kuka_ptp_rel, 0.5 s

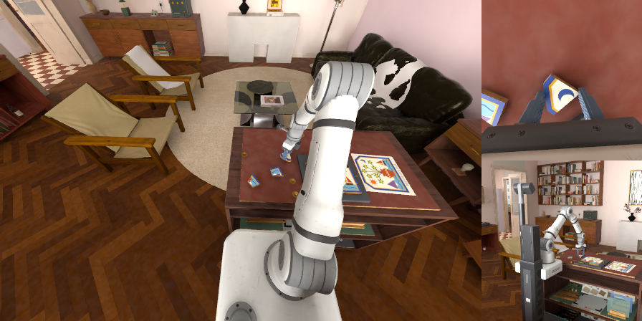R joints 8 40 104 1 36 -62, 592 -74 854, 1 1 -100, 80 -60 0, 54. Torso joints 505. Base. Head 3 52. Camera -1 154 1530, 62 3 -78, 5 -100 0

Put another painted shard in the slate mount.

PTP_REL {A1 0.55, A2 -3.57, A3 -0.25, A4 -0.05, A5 3.83, A6 2.52}
GRIP(50.0)
